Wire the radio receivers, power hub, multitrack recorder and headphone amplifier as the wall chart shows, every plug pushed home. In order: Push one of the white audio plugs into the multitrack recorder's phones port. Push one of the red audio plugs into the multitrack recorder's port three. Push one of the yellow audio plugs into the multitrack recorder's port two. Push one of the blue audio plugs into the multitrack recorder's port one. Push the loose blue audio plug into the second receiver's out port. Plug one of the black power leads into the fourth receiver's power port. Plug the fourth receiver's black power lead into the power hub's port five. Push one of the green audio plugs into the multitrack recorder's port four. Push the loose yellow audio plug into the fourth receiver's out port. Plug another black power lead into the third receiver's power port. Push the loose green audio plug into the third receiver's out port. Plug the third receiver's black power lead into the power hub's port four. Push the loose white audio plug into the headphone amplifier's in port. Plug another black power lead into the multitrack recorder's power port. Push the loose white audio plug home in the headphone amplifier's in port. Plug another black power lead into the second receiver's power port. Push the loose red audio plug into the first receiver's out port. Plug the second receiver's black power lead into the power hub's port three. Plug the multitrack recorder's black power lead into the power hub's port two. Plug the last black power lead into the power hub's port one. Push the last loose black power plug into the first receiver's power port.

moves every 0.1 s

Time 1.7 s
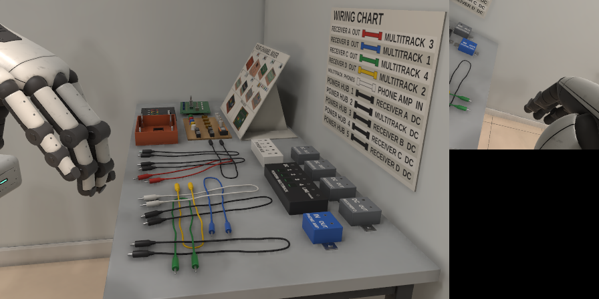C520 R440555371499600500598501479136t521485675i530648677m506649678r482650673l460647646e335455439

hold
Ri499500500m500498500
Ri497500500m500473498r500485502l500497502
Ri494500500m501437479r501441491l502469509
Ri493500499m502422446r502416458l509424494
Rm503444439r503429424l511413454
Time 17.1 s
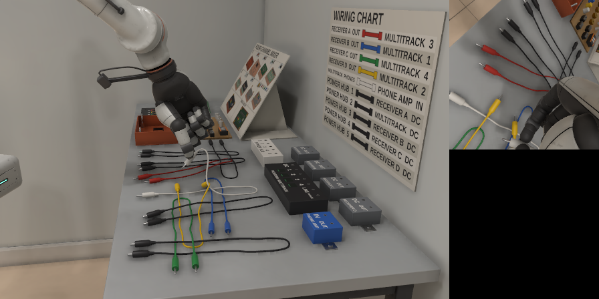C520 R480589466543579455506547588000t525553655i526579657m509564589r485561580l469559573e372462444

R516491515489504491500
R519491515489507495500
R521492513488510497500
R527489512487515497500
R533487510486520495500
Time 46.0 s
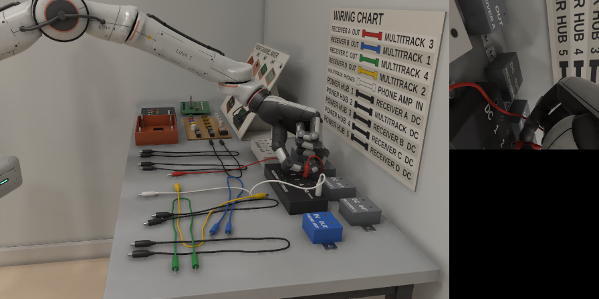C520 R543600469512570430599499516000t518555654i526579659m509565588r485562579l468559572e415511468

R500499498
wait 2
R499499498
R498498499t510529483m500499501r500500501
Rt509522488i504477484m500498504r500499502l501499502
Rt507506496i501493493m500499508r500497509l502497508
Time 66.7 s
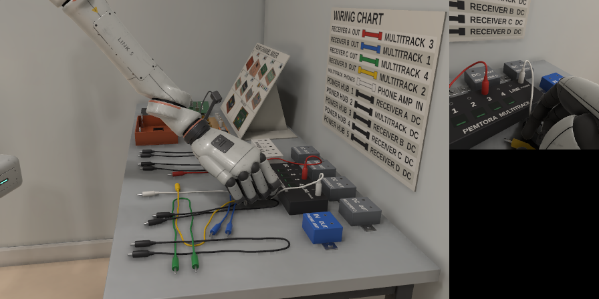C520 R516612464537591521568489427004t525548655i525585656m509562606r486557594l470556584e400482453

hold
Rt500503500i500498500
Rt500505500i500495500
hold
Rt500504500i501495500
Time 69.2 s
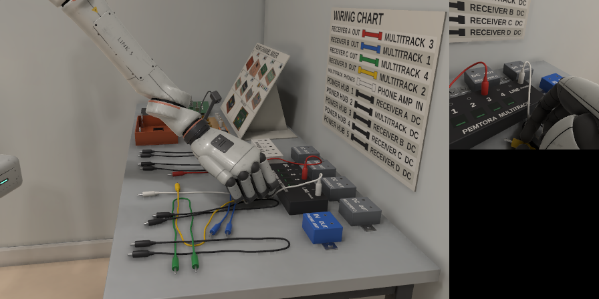C520 R516612464537590521568489428000t524553655i526580657m509562598r486558588l470556580e399482453

Ri499504500m499502505r500501504l500498504
R499500499m500500503r500500503l500500503
R499501499t500504500i500496500m500499504r500498503
Rt500506500i501494500m500499503
hold
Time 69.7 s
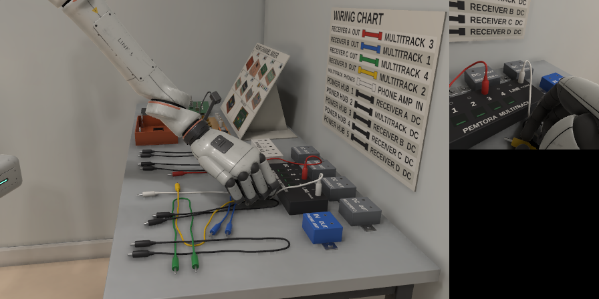C520 R516612464537590521568489427000t525553654i526581658m509561605r486557593l469555584e400482453

Rt500499500i501498499
Rt500502498i501496497m500500498r500500499l501500499
Rt500503498i501494497m500499495r500500496l501501496
hold
R499497499m500500495r500500496l501501496
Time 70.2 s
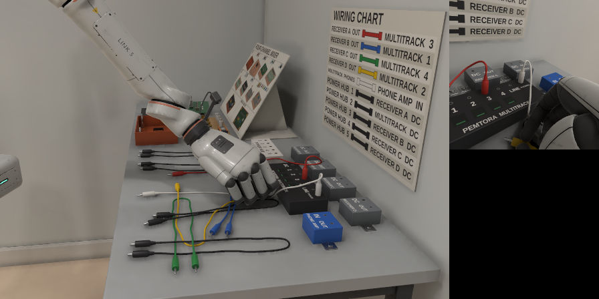C520 R516612464537590521568489427000t525553654i526579657m509561601r486557590l470556581e400482453

R499494499i500496498m500500495r500500496l501501497
R499489499r500501496l501501497
R498487500t500503499i500498499m500501496r500501496l500501497
R498491500m500501498r500502498
R499496500m500501500
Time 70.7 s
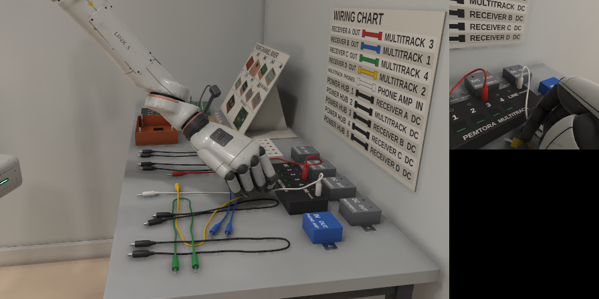C520 R516608464537590521568489427000t524553655i526579657m509562595r486558585l470558577e397480452

Rl500500501
hold
R499498499t501504498i501496498m500500501r499500501
R500493501t501505498i501495498m500501498r499500498l501500499
R500487503i501495497m500501496r499501497l501501497
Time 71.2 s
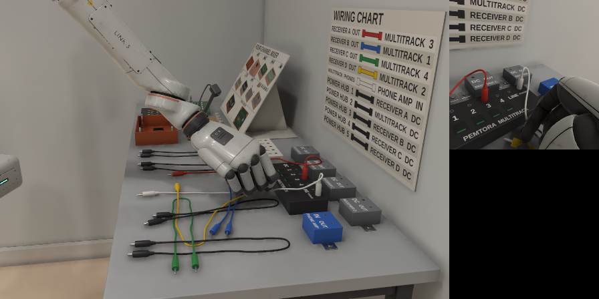C520 R516607464537591521568489427000t524553655i526579657m509562596r486559585l469558577e397479452

R500482506t501506497i501494497r500501496
R500479509m500501496r500501497l500501497
R502477512r500501497
R503477512r500502498l500501498
R502482507t501507497i501494497m500500499
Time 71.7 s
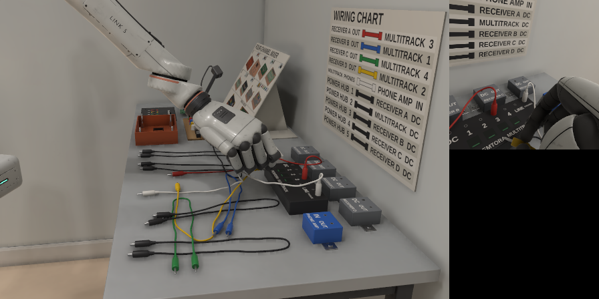C520 R517596470537590521568488427000t525553655i526579657m509564590r486560580l469559573e393476453

R500487502499499501500t501508496i501493496
R500485500497498502500t501509496i501492496
R501479501493496503500t501506497i501495497m500500499r499500499
R502477502488493506500i501494497
R504479503484491508500i501495497
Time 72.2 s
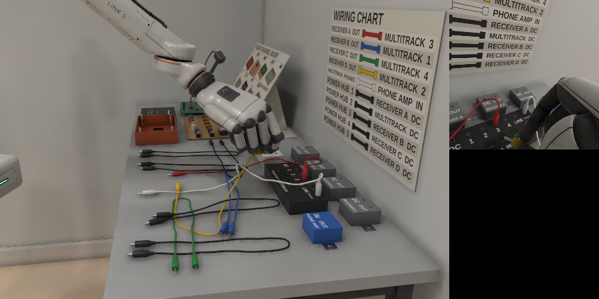C520 R518588470533593515572486432000t525553655i526579657m509564589r486561579l469560572e390474453

R507480503481490509500i501494497
R509482504479490510500
R514486505477488511500
R519491506475487511500t500507497i501493497
R522496505473486511500t501509496i502492496
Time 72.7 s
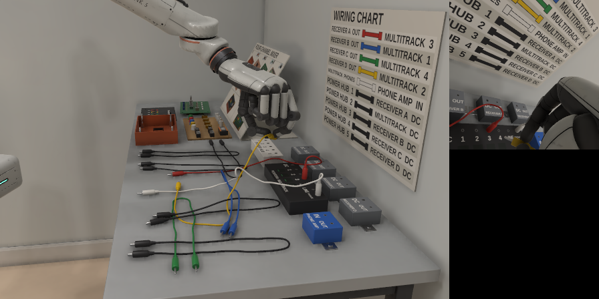C520 R524579471513597478588479458000t525553655i526579657m509564588r485561579l469560572e396481459

R523500506472485511500i502491495
R524504506471483510500t501511495i502490494
R523509506472482510500i502489494
R519518505475481510500t501512494
R516526504479481510500
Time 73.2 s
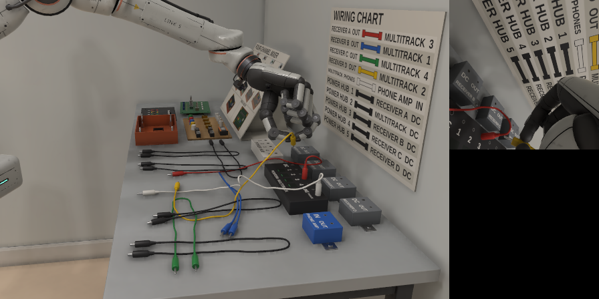C520 R536582472507579439599487494000t525554655i526579657m509564588r485561579l469560572e409501468

R513527502488484508500
R511522501497488506500
R508514500501493503500
R504508500
Rt501510496i501490495
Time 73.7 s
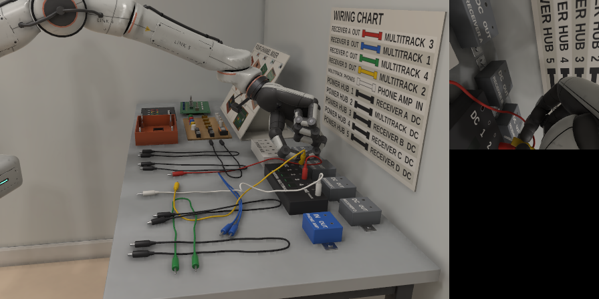C520 R542593473511570429599500516000t525554655i527579657m509564588r485561579l469560572e413509469

R500500499t500506497i500494497
Rt500505497
R499499499i501495497
hold
hold
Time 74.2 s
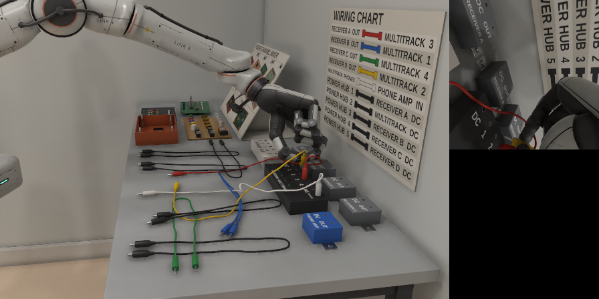C520 R542594473512570430599500516000t524553655i526579657m509564588r485561579l469560572e413509469

hold
hold
R499499499
R498502497t501507497i502493496
R498505496
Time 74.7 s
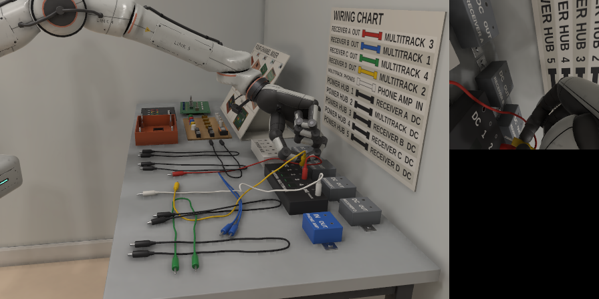C520 R542594473512570430599500516000t524553655i526579657m509564588r485561579l469560572e413509469

R499505497i501493496
R499504499
R500503499
R500503498
R499502498
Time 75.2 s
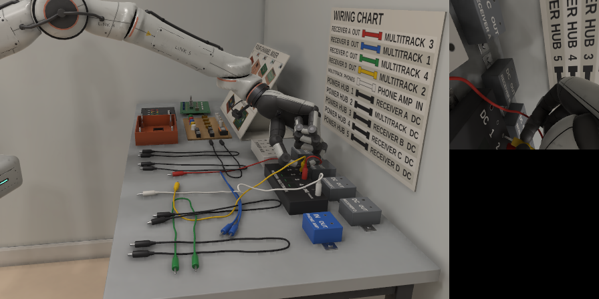C520 R543598472512570430599500516000t525553655i526579657m509564588r485561579l469560572e414510469

R497500498
R498500499t501508496
R500501499t501510496i502491496
R499501499t501508496i502493496
R497501499t501509496i502491496
